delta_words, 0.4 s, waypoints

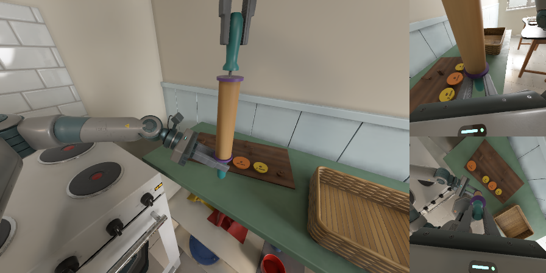R 58 -27 335, 0 100 0, 98 0 20, 28. L 66 310 337, 89 42 -15, -17 0 -99, 25. Base. Head 2 31. Camera 411, 0 52 85, 100 0 0

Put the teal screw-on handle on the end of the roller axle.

R left 2 down 9 cw 63 close 13 L up 7 away 2 tipaway 0 close 25 B500500500
